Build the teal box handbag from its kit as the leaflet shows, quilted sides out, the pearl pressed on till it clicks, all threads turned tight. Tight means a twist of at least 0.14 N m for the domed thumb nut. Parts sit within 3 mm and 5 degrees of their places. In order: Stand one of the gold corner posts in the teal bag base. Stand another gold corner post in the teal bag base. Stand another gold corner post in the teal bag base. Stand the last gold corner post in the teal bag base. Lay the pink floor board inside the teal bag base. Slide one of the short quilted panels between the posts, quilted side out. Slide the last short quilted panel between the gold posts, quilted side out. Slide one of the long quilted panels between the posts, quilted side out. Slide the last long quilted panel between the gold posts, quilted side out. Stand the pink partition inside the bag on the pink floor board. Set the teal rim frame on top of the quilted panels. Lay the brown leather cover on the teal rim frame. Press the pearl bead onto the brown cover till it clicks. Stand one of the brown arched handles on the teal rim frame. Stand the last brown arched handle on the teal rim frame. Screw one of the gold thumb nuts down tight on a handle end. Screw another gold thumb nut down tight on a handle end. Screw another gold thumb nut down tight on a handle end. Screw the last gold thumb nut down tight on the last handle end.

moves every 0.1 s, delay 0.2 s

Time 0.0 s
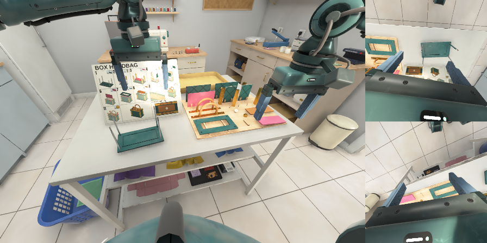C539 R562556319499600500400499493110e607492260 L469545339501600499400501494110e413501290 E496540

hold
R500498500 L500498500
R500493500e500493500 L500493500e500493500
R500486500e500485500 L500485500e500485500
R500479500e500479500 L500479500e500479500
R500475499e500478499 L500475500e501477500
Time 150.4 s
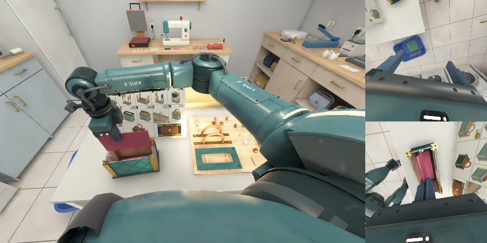C545 R446593322501600500484500599002e520539335 L367540284501600500460501408110e379506213 E471546

hold
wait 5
R499502500
R499503500
R499505499
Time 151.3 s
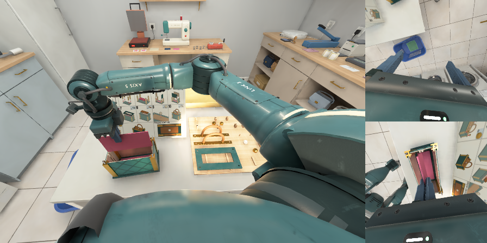C545 R446594322500600500484500599002e520539336 L367540284501600500460501408110e379506213 E471546

R499505499
R499506500
R500505500
R501505500
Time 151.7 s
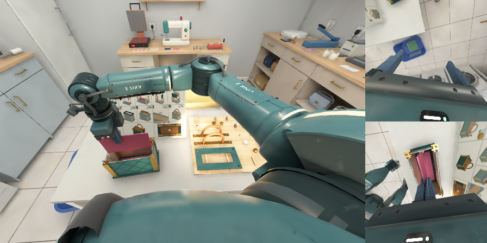C545 R445596322500600500484500599002e519540335 L367540284501600500460501408110e379506213 E471546

R501505500
R500504500
hold
R500501500
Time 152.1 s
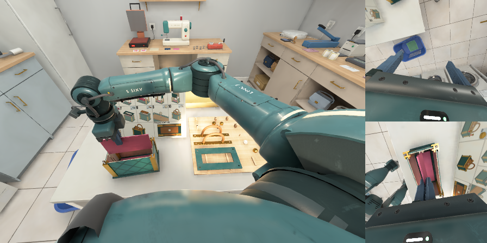C545 R445598322500600500484500599002e519541335 L367540284501600500460501408110e379506213 E471546

hold
hold
hold
R500502500
R500506500
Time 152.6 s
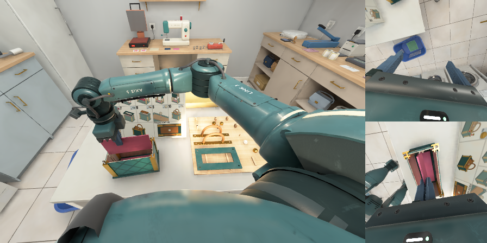C545 R445599322500600500484500599002e519542335 L367540284501600500460501408110e379506213 E471546

R500513500
R500519499
R500523499
R500525500
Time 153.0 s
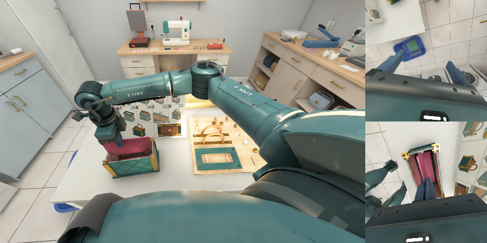C545 R445603322500600500484500599002e519543335 L367540284501600500460501408110e379506213 E471546

R500526500
R500526500
R500524500
R500521500
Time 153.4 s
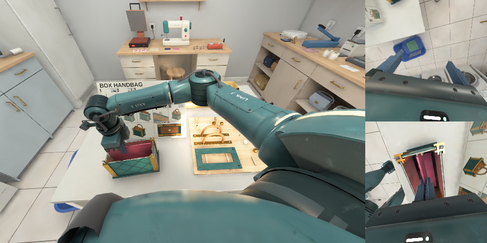C545 R445613322501600500484501599002e519548334 L367540284501600500460501408110e379506213 E471546

R500515500
R500508500
R500503500
hold
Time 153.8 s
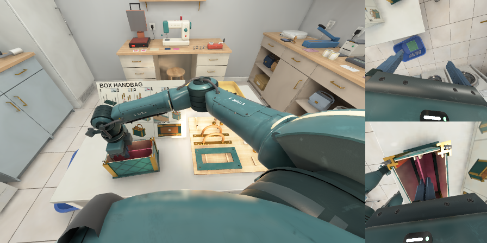C545 R445621322500600500484500599002e518553333 L367540284501600500460501408110e379506213 E471546

hold
hold
R500500500500500500514
hold
hold
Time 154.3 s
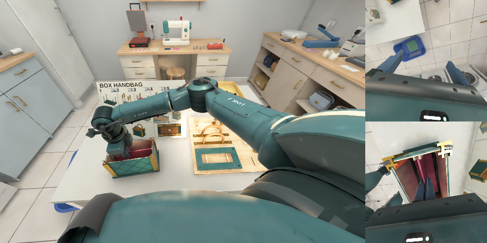C545 R445622322500600500484500599002e518553333 L367540284501600500460501408110e379506213 E471546

hold
hold
hold
R500495500
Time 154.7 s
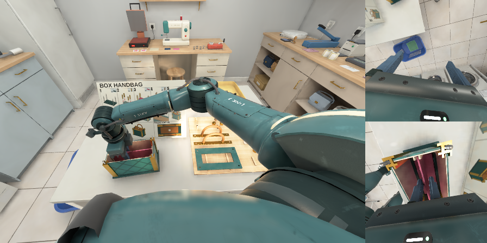C545 R445622322500600500484500599016e518553333 L367540284501600500460501408110e379506213 E471546

R500489500
R500478500
R500469500
R502470502
R506478504500501500530
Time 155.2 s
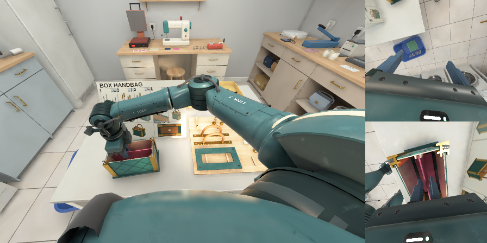C545 R445617322500600500484500599016e519551334 L367540284501600500460501408110e379506213 E471546

R517489511
R528496519
R541500525499501500500
R551500528499502500500
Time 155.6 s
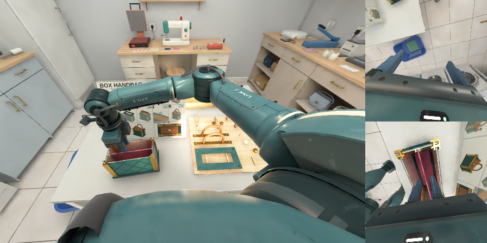C545 R449607324500600500485500599028e523546336 L367540284501600501460501408110e379506213 E471546

R557500527500502499500
R559500525500502499500
R559500521500502499500
R560500517500502500500
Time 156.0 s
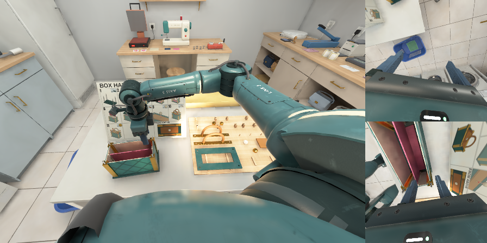C545 R469607336500600500487500599046e544545341 L367540284501600500460501408110e379506213 E471546

R561501512500502500500
R562500508499502499500
R563500504499502499500
R563501501500502500500
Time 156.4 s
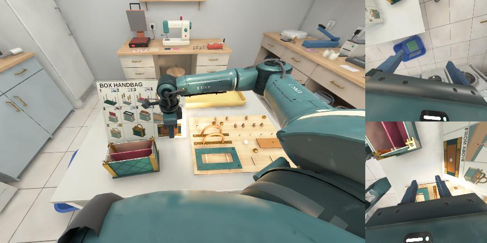C545 R494607343500600500490500599046e569544339 L367540284501600500460501408110e379506213 E471546

R564505496500502500500
R563510492500502499500
R557523490500502499500
R547534490
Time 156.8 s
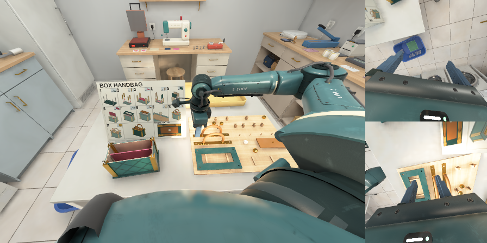C545 R521608344499600500493500600046e594542328 L367540284501600500460501408110e379506213 E471546

R532539492499501500500
R519537495
R509526497
R503513499
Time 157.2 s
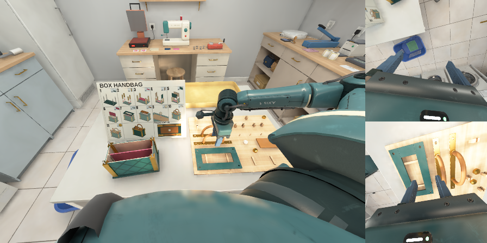C545 R541620340500600500495500600046e608542316 L367540284501600501460501408110e379506213 E471546

R500505500
hold
hold
hold
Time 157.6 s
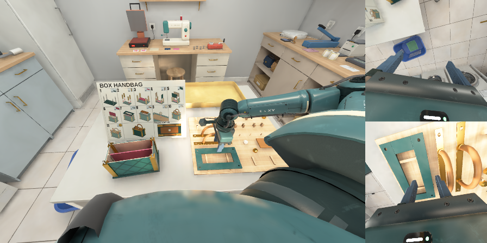C545 R544628339500600499495501600046e609543315 L367540284501600500460501408110e379506213 E471546

hold
R500502500
R499505500501500500500
R499512500
R499518500
R499521500e493504507
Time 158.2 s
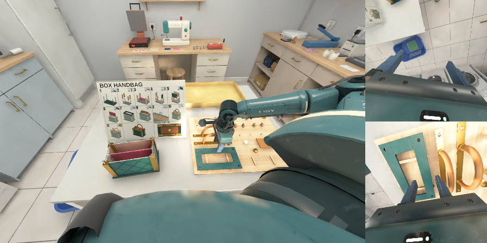C545 R543629339500600500495500600046e608544316 L367540284501600500460501408110e379506213 E471546

R500520500e493503507
R500514500
R500508499
R500503500
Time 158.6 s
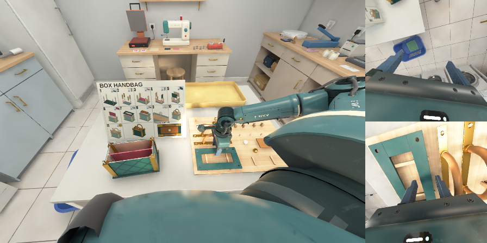C545 R543637339500600500495500600046e606545318 L367540284501600500460501408110e379506213 E471546

hold
R500500500
R500500500500500500460
R500500500500500500460
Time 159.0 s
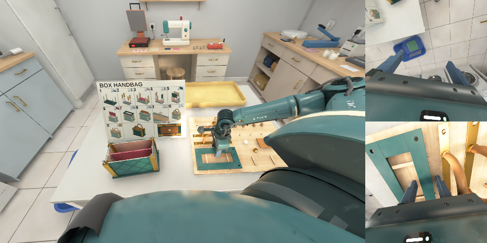C545 R543639339500600500495500600046e605546319 L367540284501600500460501408110e379506213 E471546

R500500500500500500460
R500500500500500500466
hold
hold
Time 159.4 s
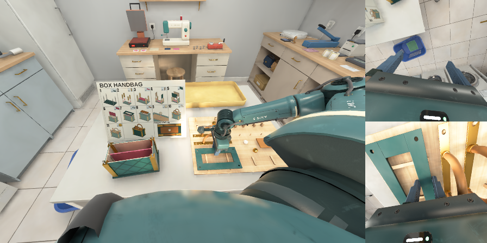C545 R543639339500600500495500600030e605546319 L367540284501600500460501408110e379506213 E471546

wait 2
R500497500
R500492500
R499482500
R497472501
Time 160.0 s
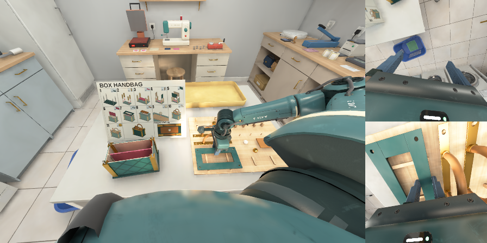C545 R543638339500600500495500600029e605546319 L367540284501600500460501408110e379506213 E471546

R490462504
R481457506
R466455510500499500500
R453456513500498500500
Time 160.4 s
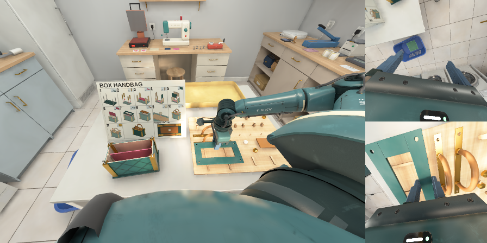C545 R540625340500600501495499600029e607543317 L367540284501600500460501408110e379506213 E471546

R444458513
R439463511500498499500e448493536
R438473507500498500500
R438483504500498500500
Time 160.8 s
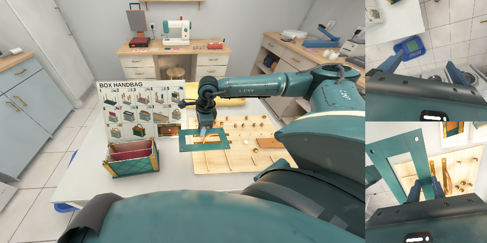C545 R520607345500600500493500600029e596542327 L367540284501600500460501408110e379506213 E471546

R439493500500498500500
R439498497500497500500
R439500492
R439500489500498501500
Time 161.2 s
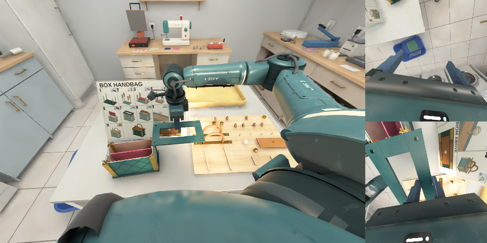C545 R494600346501600500490500599029e571540339 L367539284501600500460501408110e379505213 E471546

R440500486501497501500
R441501483
R447501481500498501500e447500492
R454501482500498501500e454499490
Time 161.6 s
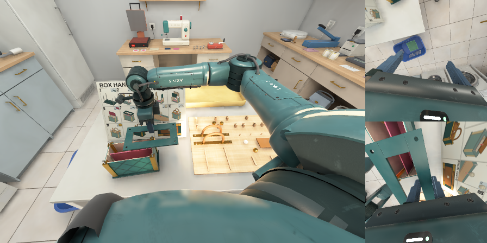C545 R471600342501600500486500599029e546541342 L367539284501600500460501408110e379505213 E471546

R468504487e467502491
R480508491e482503494
R491510496e492504497
R498511499
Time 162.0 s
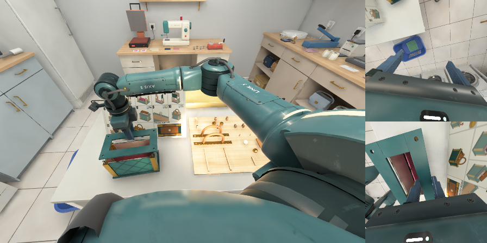C545 R451602334501600500484500599029e527542338 L367540284501600500460501408110e379506213 E471546

hold
R500503500
R500500500
R500500500
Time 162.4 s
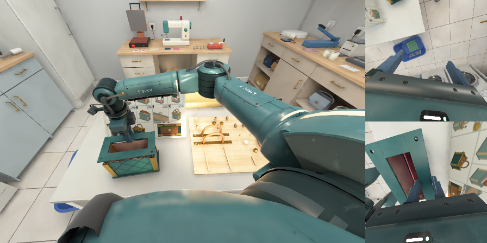C545 R450605333500600500484500599029e524544337 L367540284501600500460501408110e379506213 E471546

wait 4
R500500500
R499502500
R499504499499499500500
R499504499
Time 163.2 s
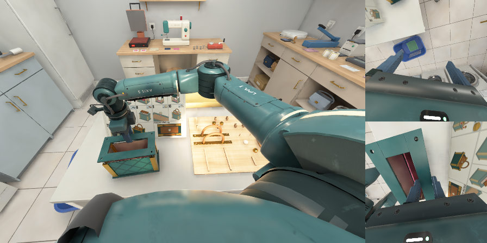C545 R450605333500600500484500599029e524544337 L367540284501600500460501408110e379506213 E471546

R499504499
R499505500
R500505500
R500505500
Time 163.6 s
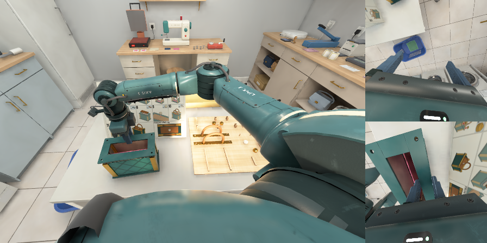C545 R449607333500600499483501599029e524545337 L367540284501600500460501408110e379506213 E471546

R500505500
R500505500
R500505500
R500505500
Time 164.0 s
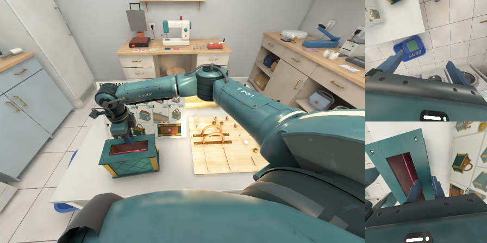C545 R449609333500600499483501599029e524546337 L367540284501600500460501408110e379506213 E471546

R500505500
R500504500
hold
hold
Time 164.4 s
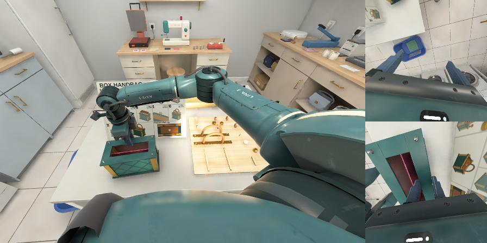C545 R449612333500600499483501599029e524547336 L367540284501600500460501408110e379506213 E471546

R500501500
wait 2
R501501500500500500511
hold
R500501500
hold
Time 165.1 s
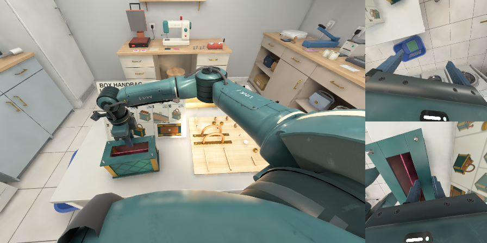C545 R449612333500600499483501599034e524547336 L367540284501600500460501408110e379506213 E471546

hold
hold
R500495500
R500489500
R502483501
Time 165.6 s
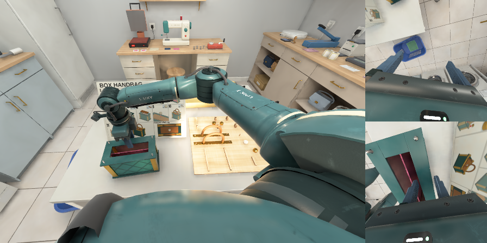C545 R449612333500600499483501599040e524547336 L367540284501600500460501408110e379506213 E471546

R505481502500500500532
R514487505
R524494510500501500500
R538499515
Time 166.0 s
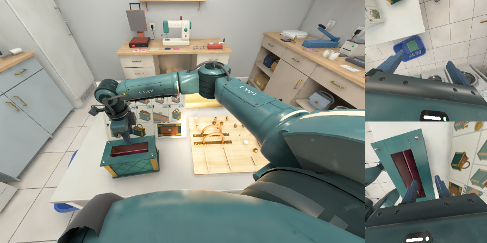C545 R451605334500600499483501599048e525544337 L367540284501600500460501408110e379506213 E471546

R549500518500501500500
R556500519500502499500
R559500518
R560500517499501499500
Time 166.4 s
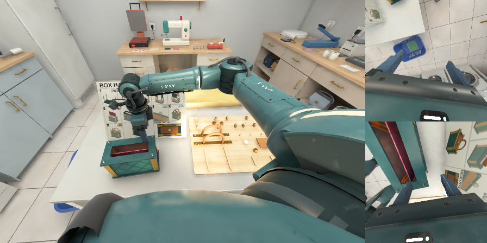C545 R468604340500600500485500599072e540543341 L367540284501600500460501408110e379506213 E471546

R559501516499501500500
R559501515499502500500
R560500514500502499500
R560500513500502499500
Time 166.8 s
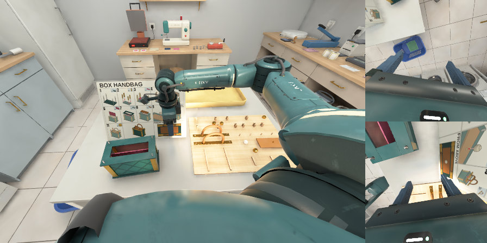C545 R493605347500600500487500599072e565542340 L367540284501600500460501408110e379506213 E471546

R560500511
R560500510500501500500
R561500509500502500500
R561500507
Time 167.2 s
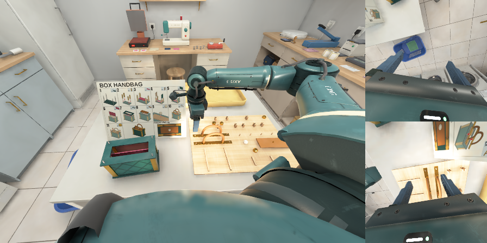C545 R519604353500600500489500599072e587541332 L367540284501600500460501408110e379506213 E471546

R560500505500502499500
R560500505
R561500504499502499500
R561500502
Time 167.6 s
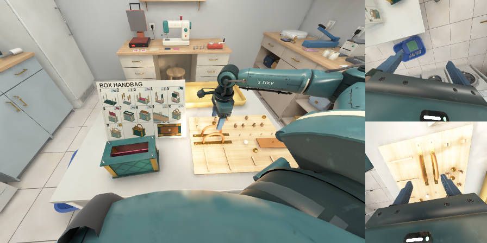C545 R544604355500600500492500600072e606539318 L367540284501600500460501408110e379506213 E471546

R561500501500501500500
R561500499500502500500
R562501498e518496465
R561502497e515498467
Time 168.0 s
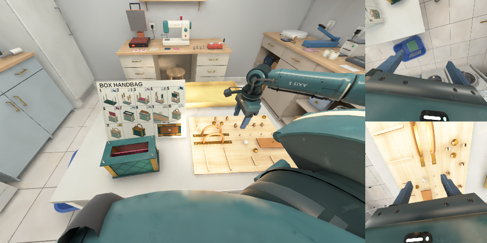C545 R570604356500600500494500600072e618536303 L367540284501600500460501408110e379506213 E471546

R561505495500502500500e512498469
R561515494e509498474
R560526493500502499500
R553536493
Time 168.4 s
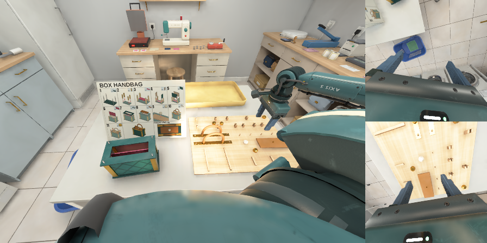C545 R597606354499600500497500600072e624535288 L367539284501600501460501408110e379505213 E471546

R543541493
R528539495
R515533497
R506522499
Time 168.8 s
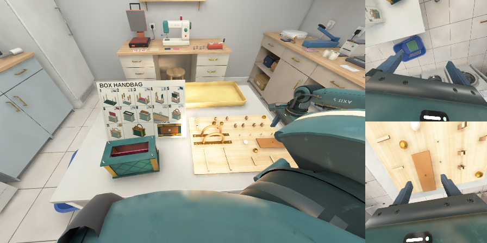C545 R617622352500600499498501600072e626534284 L367540284501600500460501408110e379506213 E471546

R502512500
R501504500501501500500
R500501500
hold
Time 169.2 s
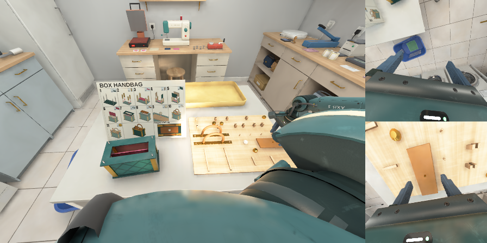C545 R620630351500600500498500600072e625535288 L367540284501600500460501408110e379506213 E471546

hold
hold
R499503499
R498508498
R498515498
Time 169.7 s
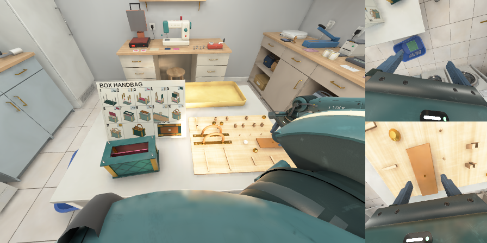C545 R620630351500600500499500600072e625535288 L367540284501600500460501408110e379506213 E471546

R499519499500500501500
R499517499
R500511500
hold
